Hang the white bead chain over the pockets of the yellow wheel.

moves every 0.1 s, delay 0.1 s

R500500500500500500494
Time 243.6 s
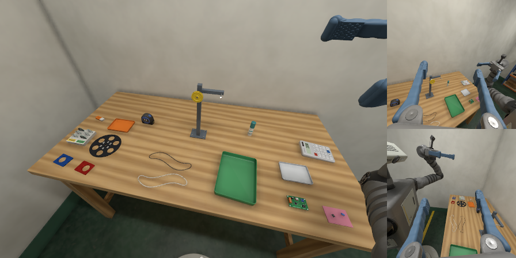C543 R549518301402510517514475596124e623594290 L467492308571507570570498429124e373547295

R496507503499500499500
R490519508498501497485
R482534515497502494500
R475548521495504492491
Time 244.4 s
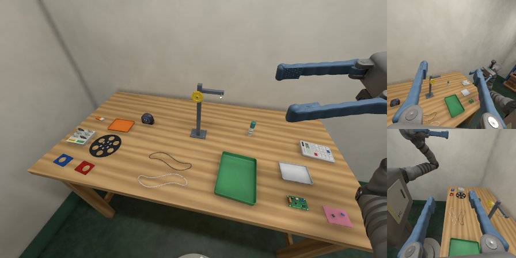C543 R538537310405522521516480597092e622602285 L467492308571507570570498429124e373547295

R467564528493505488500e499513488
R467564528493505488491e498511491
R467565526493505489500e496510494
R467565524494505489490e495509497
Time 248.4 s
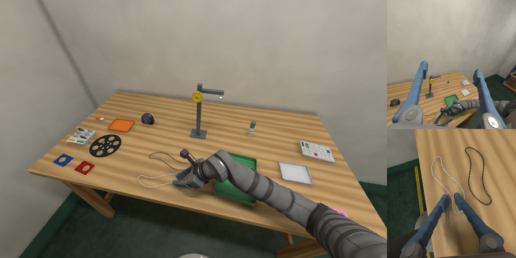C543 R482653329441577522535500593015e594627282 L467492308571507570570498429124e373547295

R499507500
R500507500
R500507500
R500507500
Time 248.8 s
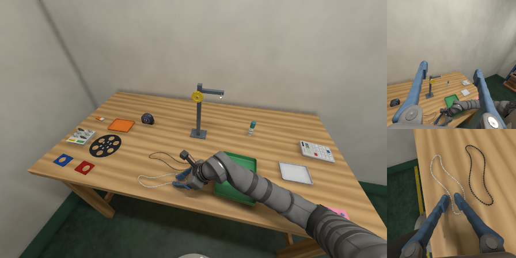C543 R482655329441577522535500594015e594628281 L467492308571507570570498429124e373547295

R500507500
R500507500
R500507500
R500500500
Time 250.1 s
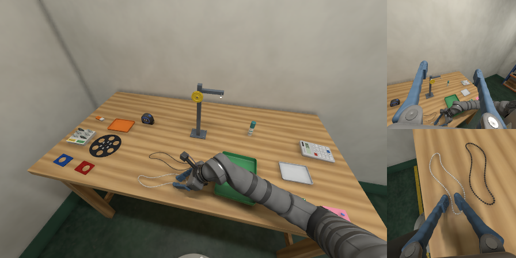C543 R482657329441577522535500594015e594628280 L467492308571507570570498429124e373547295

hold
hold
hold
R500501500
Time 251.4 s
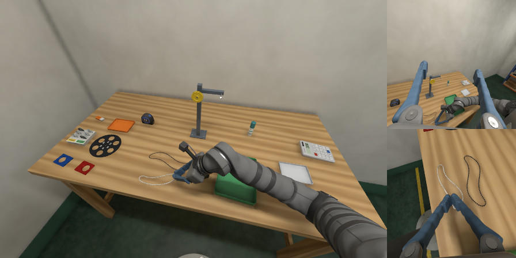C543 R482642329441577523536500593000e595621290 L467492308571507570570498429124e373547295

hold
hold
hold
R501490502500503500500
R501479504501507500500e499488514
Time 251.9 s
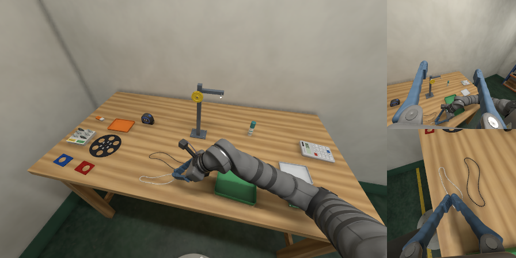C543 R482640329441577522535500593000e595620291 L467492308571507570570498429124e373547295

R501465506501511500500e500475527
R501455507501514500500e502458540
R502445509501517501500e502440550
R503438510501519501500e499427555
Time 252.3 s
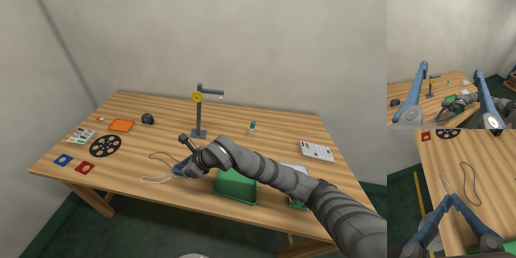C543 R482632330443577528544499590000e595614297 L467492308571507570570498429124e373547295

R503433512501521501500e493419554
R503431513501522501500e488413549
R504433516501523501500e486408543
R505437521500523501500e487406534
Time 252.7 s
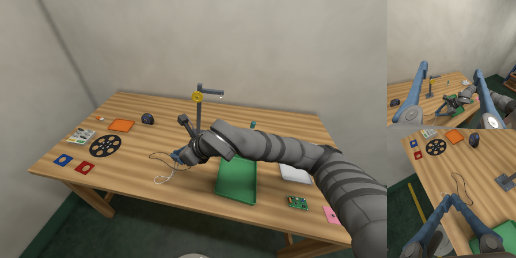C543 R483612333450576541562499579000e594591314 L467492308571507570570498429124e373547295

R507442527500523501500e488409524
R508447534501523501500e490416515
R509454541501523501500e492421508
R510460548501523501500e493428502
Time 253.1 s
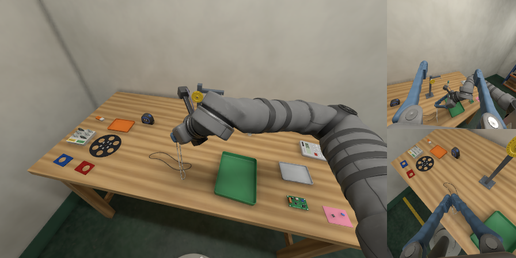C543 R485594341460575553579499561000e590564323 L467492308571507570570498429124e373547295

R512466555501523501500e492441499
R513471560501522501500e491450498
R513476561502521501500e489463498
R513479559502520501500e488468498
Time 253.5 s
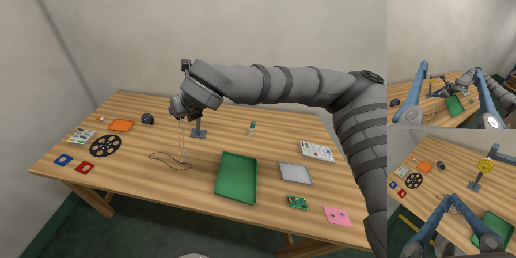C543 R488583356474574561592499540000e588544323 L467492308571507570570498429124e373547295

R512483552502517500500e487472498
R510486544501515500500e487478499
R507489533501511500500
R505492524501509501500
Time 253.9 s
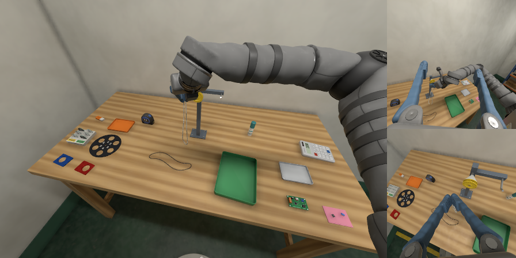C543 R492577373486573566598499522000e584535323 L467492308571507570571498429124e373547295

R504495515
R502497509
hold
hold
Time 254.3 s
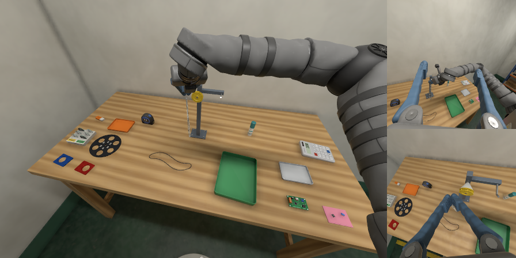C543 R494575379490573568599500514000e582533323 L467492308571507570570498429124e373547295

R500500501
hold
hold
hold
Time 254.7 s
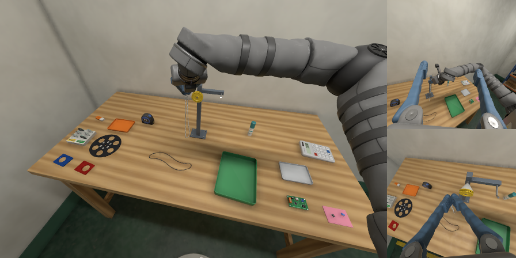C543 R494575380490573568599500514000e582533323 L467492308571507570570498429124e373547295

hold
hold
hold
hold
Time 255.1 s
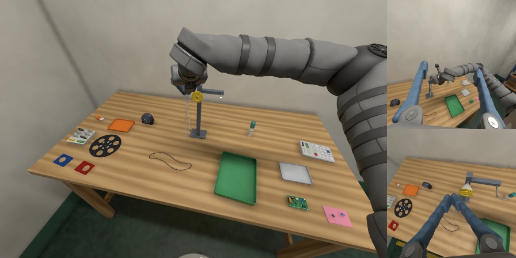C543 R494575380490573568599500514000e582533323 L467492308571507570570498429124e373547295

hold
hold
hold
hold
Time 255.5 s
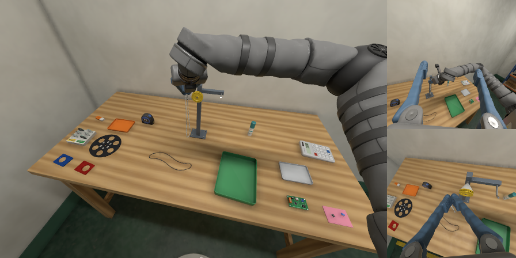C543 R494575380490573568599500514000e582533323 L467492308571507570570498429124e373547295

hold
hold
hold
hold
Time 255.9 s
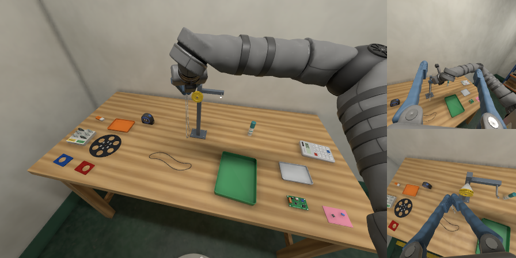C543 R494575380490573568599500514000e582533323 L467492308571507570570498429124e373547295

R501500502
R501501504500501500500
R502501508
R502502511
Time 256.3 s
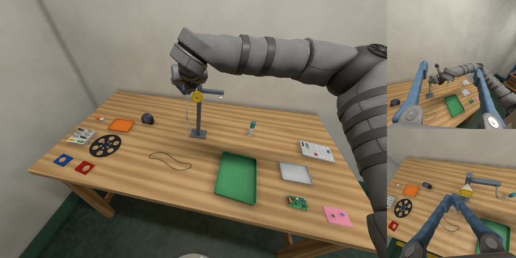C543 R494575381491573568599500514000e582533323 L467492308571507570570498429124e373547295

R503502514
R504502516
R504502518
R504502518
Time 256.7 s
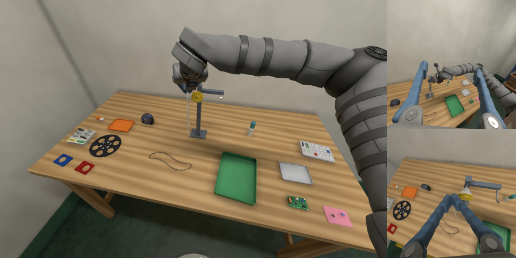C543 R495575385491573568599500513000e582534323 L467492308571507570570498429124e373547295

R504502518
R504502516
R505502513
R506502508
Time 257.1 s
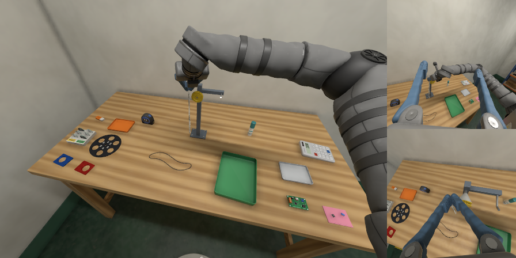C543 R496576390491573568599500513000e582536324 L467492308571507570570498429124e373547295

R509501504
R511500501
R512500499
R514500497500499500500
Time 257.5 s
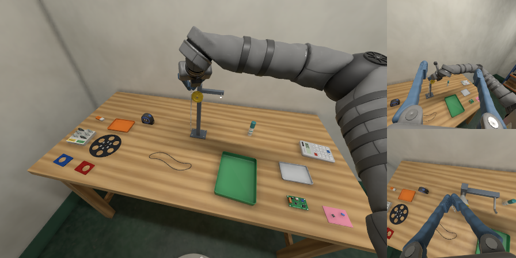C543 R499576391491573568599500513000e584536323 L467492308571507570570498429124e373547295

R515500496500493500500
R515500496500486500500
R515500496500480500500
R514500496500477500500
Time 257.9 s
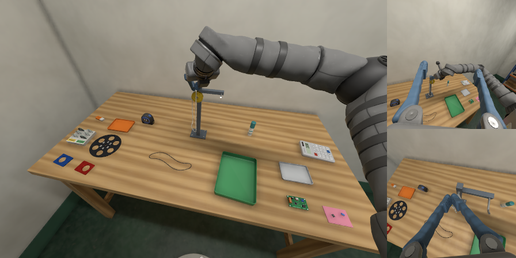C543 R503576390486573567598500521000e590538322 L467492308571507570570498429124e373547295

R514501496500476500500
R513501497500476500500
R512503498500476500500
R510505499499476500500
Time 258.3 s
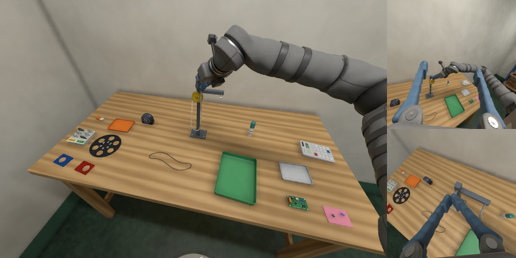C543 R507577389470573561590499544000e601543317 L467492308571507570570498429124e373547295

R508506500499476500500
R505506500500477501500
R503505500500480501500
R501503500501484501500
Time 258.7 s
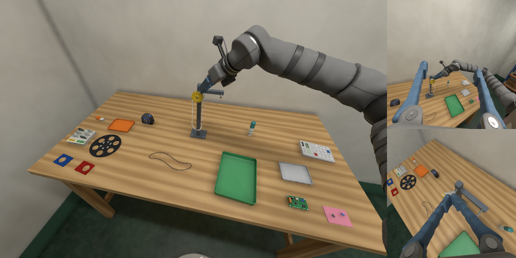C543 R510579389456573552576500565000e608547314 L467492308571507570570498429124e373547295

R500502501500489501500
hold
hold
hold
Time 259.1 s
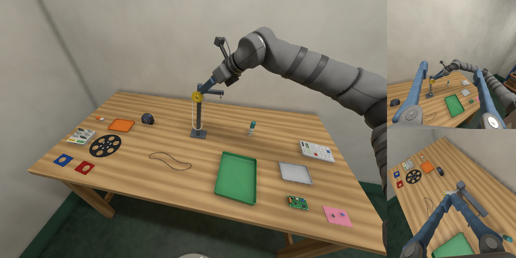C543 R510579389449573546567500574000e610550313 L467492308571507570570498429124e373547295

hold
hold
R500500500500500500513
hold
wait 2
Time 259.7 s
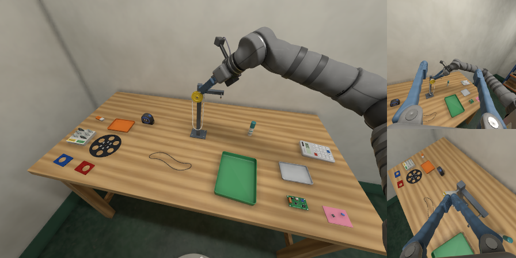C543 R510579389449573546567500574006e610550313 L467492308571507570570498429124e373547295

hold
hold
R502498498
R507491493
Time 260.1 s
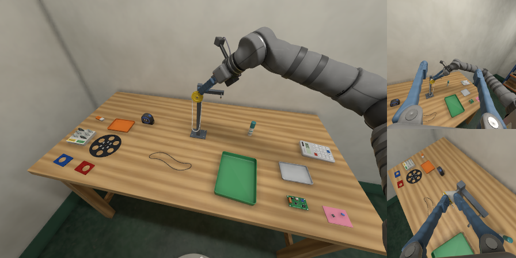C543 R510579389449573546567500574013e610550313 L467492308571507570570498429124e373547295

R514482487500500500513
R521473479
R526468473500500500529
R529466467
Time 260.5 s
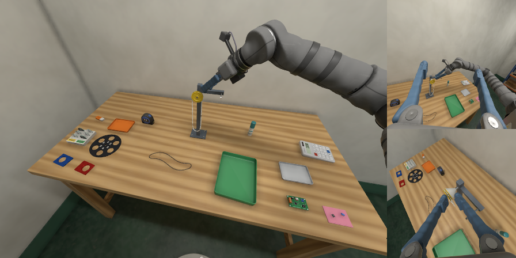C543 R514574385449573546567500574029e613548311 L467492308571507570570498429124e373547295

R530466465500500499509
R527470468
R521476474
R513486484
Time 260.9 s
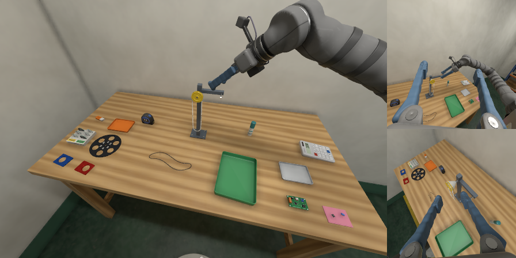C543 R522564375450573547567499574050e621544303 L467492308571507570570498429124e373547295

R507492492
hold
hold
hold
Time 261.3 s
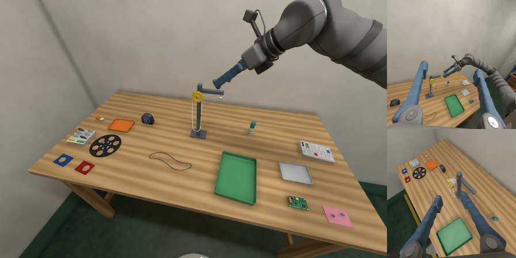C543 R525561372450573546567499574050e624543300 L467492308571507570570498429124e373547295

hold
hold
hold
hold
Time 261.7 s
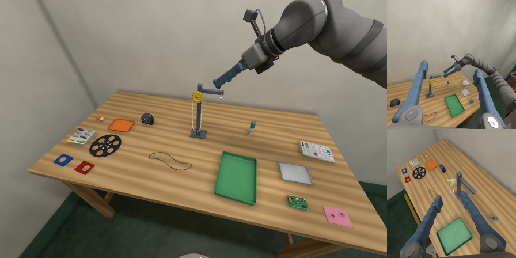C543 R525561372450573546567500574050e624543300 L467492308571507570570498429124e373547295

hold
hold
hold
hold
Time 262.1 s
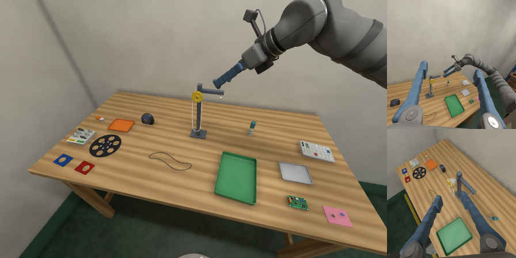C543 R525561372450573546567500574050e624543300 L467492308571507570570498429124e373547295

done
